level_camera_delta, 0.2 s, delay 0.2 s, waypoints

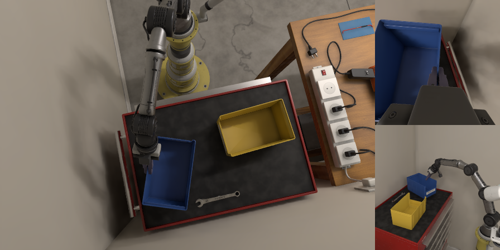R -133 916 -45, -7 83 -56, -99 0 13, 3. Camera 1042, 0 99 12, 100 0 0

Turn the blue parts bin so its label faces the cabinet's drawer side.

R510507519500469500497
